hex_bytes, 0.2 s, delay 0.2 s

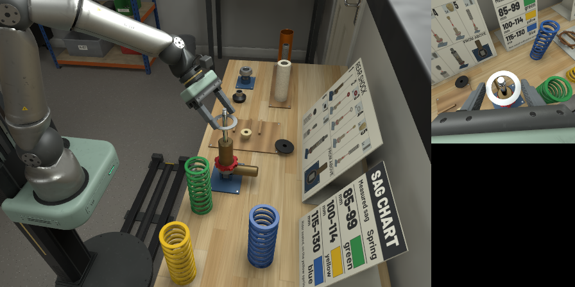R -5 552 706, 57 73 -38, -57 1 -82, 68. Camera 800, -3 68 74, 100 4 0

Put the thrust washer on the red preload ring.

6AF80F9668008008006FB
